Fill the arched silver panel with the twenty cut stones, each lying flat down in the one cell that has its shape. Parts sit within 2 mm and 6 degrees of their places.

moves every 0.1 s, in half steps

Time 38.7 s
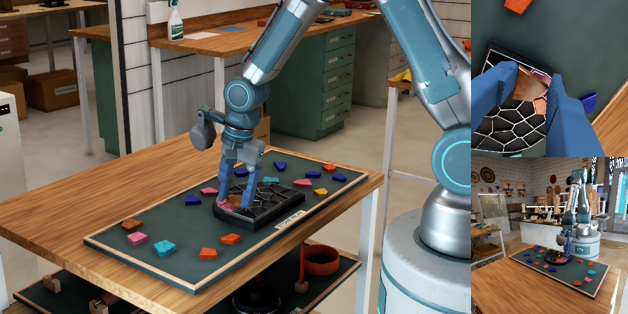C521 R495647558482598510414479547040e560511521

R589516500501546497500
R548514499501526497500
R519506498
hold
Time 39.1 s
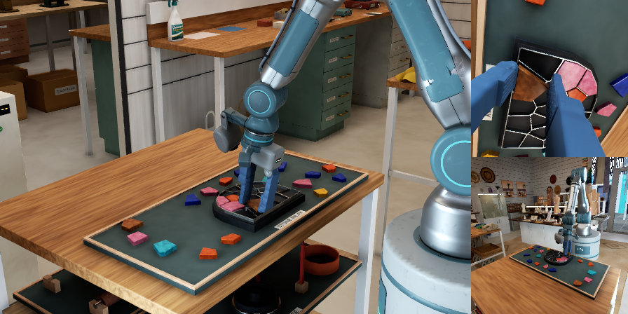C521 R503649559484598512423480560040e564509520

hold
R503508497502500499500
R503514497
R503514497500500497500
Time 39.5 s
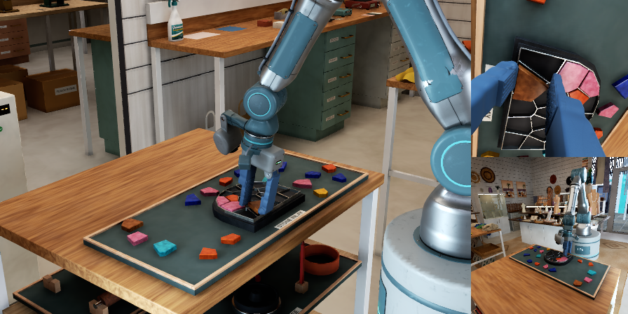C521 R504651559485598513422480560040e564509521

R502510496
R502508496
R502508496
hold
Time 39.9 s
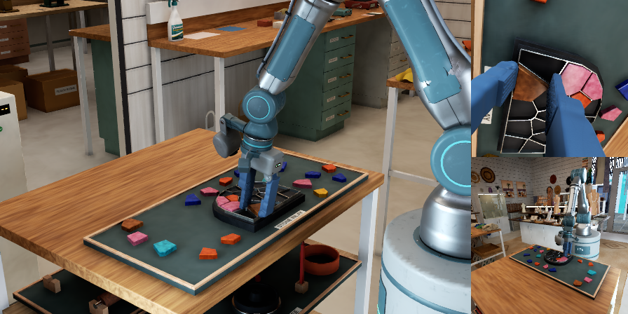C521 R504652559486598512422481560040e562510521

hold
hold
R500500497500500500510
R500500497500500500506
hold
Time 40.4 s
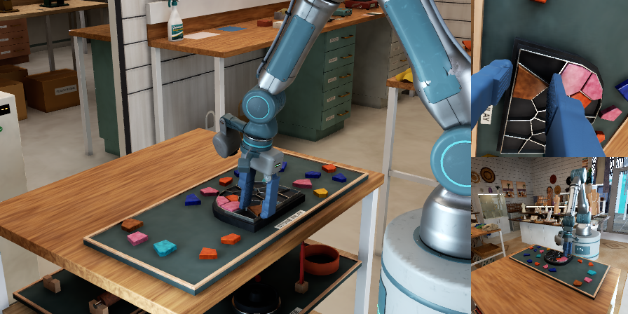C521 R504652559486598512422481560046e562510521

hold
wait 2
R500490497
R497476497503502500488
R493470480503508500500
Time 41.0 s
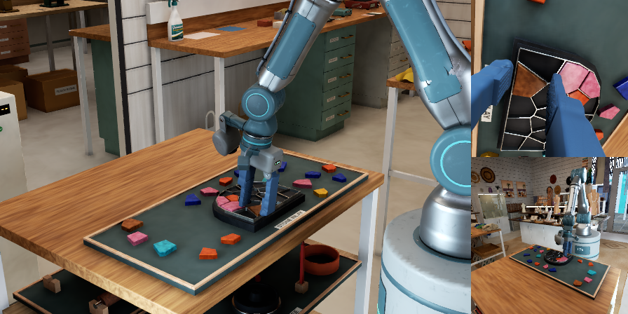C521 R503650559486598513423481560046e563509520

R485474455501514502500
R467484419501524501500
R454498397503532503500
R455522399503532503500
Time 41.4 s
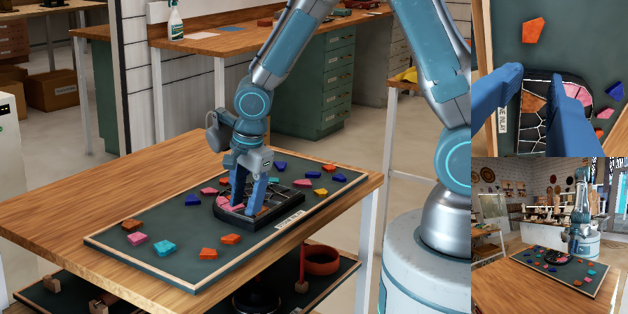C521 R497646545487598516433479571034e563508512

R466538422500526503500
R482532457500516503500
hold
hold
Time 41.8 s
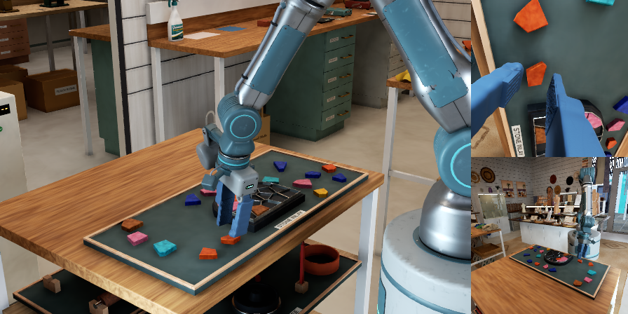C521 R492651535488597519443477579034e556510508

hold
hold
hold
hold
R502504497
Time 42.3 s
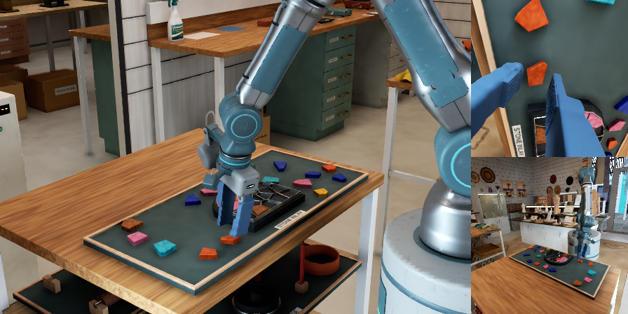C521 R493651535488597519443478579034e556510508

hold
hold
hold
R503518495500500500500
R503534495
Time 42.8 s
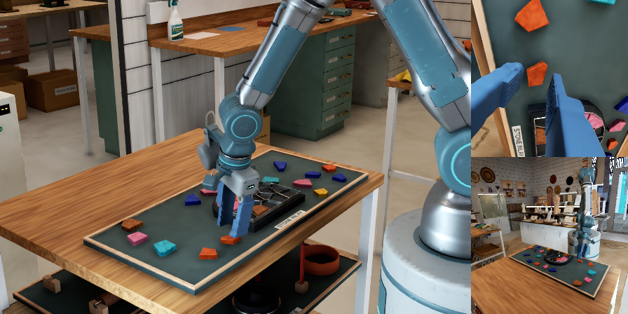C521 R493652535487597518443478579034e555511508

R502540497
R502530497
R504520498
R505514496
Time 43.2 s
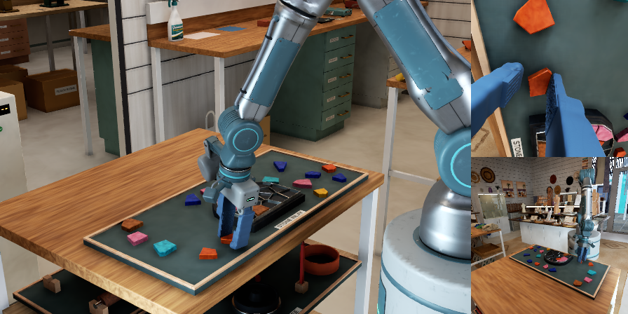C521 R493658535488598518443478579034e551514510

R502508497
R502506497500500500480
hold
hold
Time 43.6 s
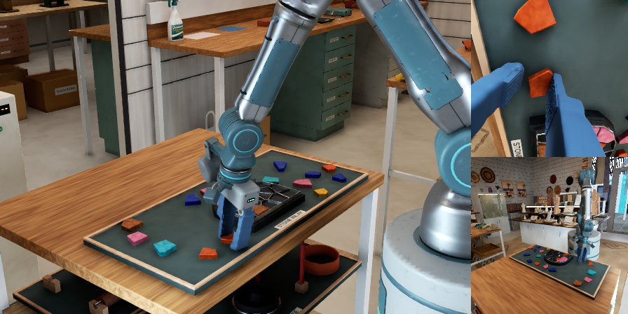C521 R493659535488598518442479579033e551514510

hold
hold
hold
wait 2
R502480497
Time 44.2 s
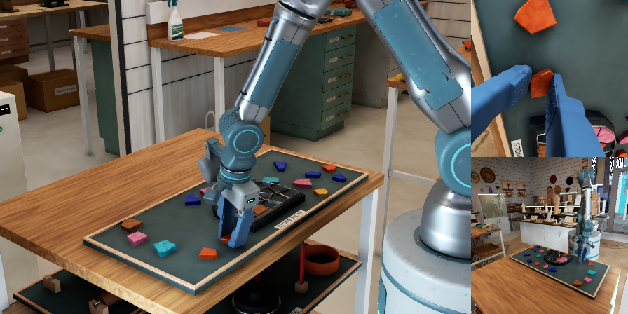C521 R493659535488598518443478579024e550514510

R502458501502498501500
R505444515502486501500
R509448534500472500500
R512468557500458500500
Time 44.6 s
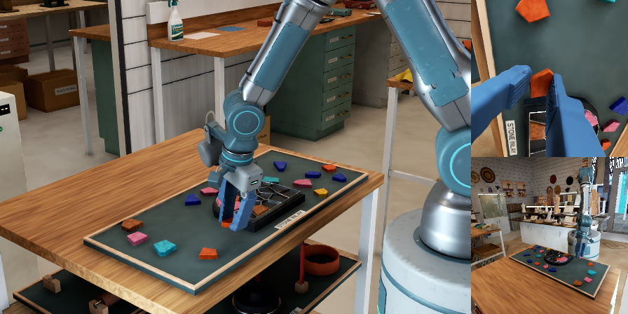C521 R493650538486597518438478575024e559509510

R514488572502448501500
R515502579503442500500
R515502580503440500500
R517500579503440500500
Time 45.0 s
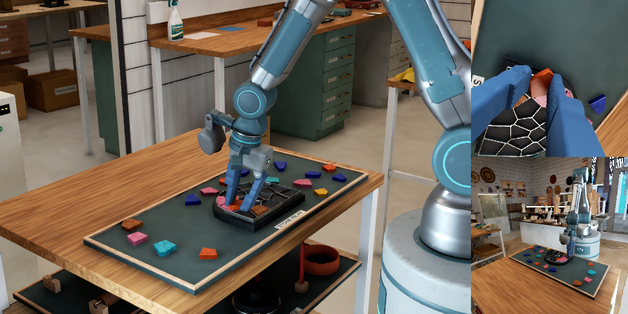C521 R496648555480597511413477543024e563509519

R518502575501442502500
R514508570501446502500
R511516558503454501500
R507512531502472500500
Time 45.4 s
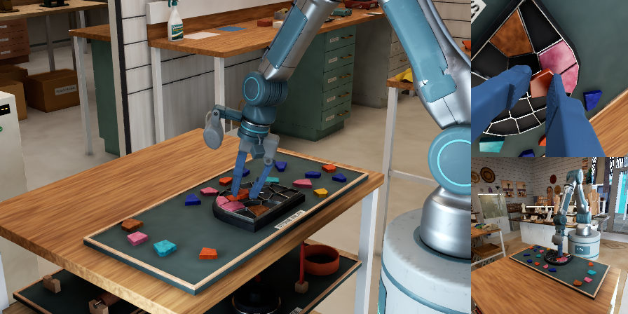C521 R499649570477597503403476509024e564512529

hold
hold
hold
R502508498
